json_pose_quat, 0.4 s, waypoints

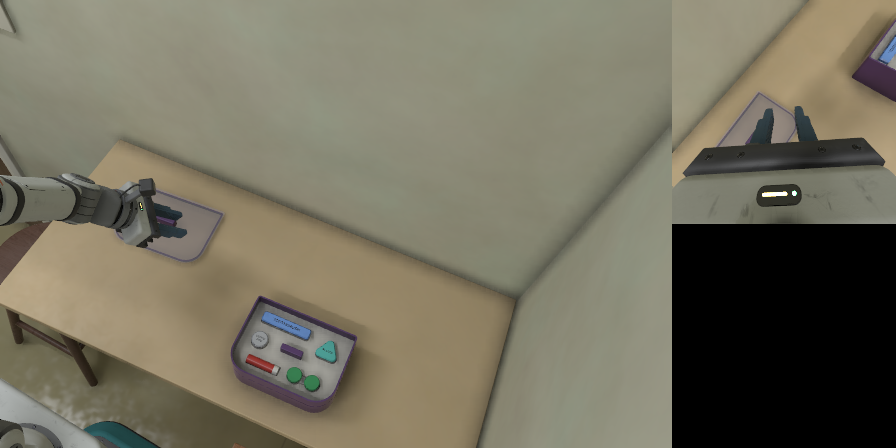R 557 20 134, 52 -41 -75, -67 -74 -6, 30. Base. Camera 138 -457 1140, 49 18 -85, 47 -88 9
{"arm": {"position": [0.557, 0.020, 0.134], "rotation": [0.100, 0.870, -0.345, 0.338], "gripper": 0.030}, "base": [0.000, 0.000, 0.000]}

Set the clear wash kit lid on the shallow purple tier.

{"arm": {"position": [0.592, 0.103, 0.128], "rotation": [0.141, 0.774, -0.535, 0.308]}}
